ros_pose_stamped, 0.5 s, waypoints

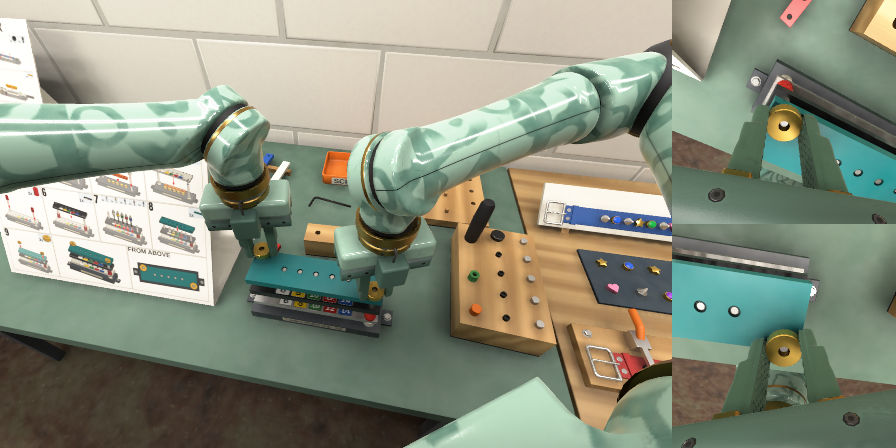R 322 -167 129, -1 1 -100, -19 -98 0, 25. L 454 -33 130, 0 0 -100, -30 -95 0, 25. Base. Head -22 49. Camera 134 -30 525, 61 -25 -75, -38 -93 0
right_pose: {position: {x: 0.3223, y: -0.1668, z: 0.1288}, orientation: {x: -0.996, y: 0.094, z: 0.005, w: 0.003}}
right_gripper: {position: 0.0253}
left_pose: {position: {x: 0.4545, y: -0.0332, z: 0.1299}, orientation: {x: -0.989, y: 0.151, z: -0.002, w: 0.001}}
left_gripper: {position: 0.0253}
base: {forward: 0.0000, left: 0.0000, turn_left: 0.000}
head: {pan: -0.387, tilt: 0.847}

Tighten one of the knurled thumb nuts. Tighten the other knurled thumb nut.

right_pose: {position: {x: 0.3217, y: -0.1667, z: 0.1281}, orientation: {x: -0.972, y: 0.234, z: 0.005, w: 0.003}}
right_gripper: {position: 0.0000}
left_pose: {position: {x: 0.4550, y: -0.0333, z: 0.1294}, orientation: {x: -0.957, y: 0.289, z: -0.001, w: 0.000}}
left_gripper: {position: 0.0000}
head: {pan: -0.390, tilt: 0.847}
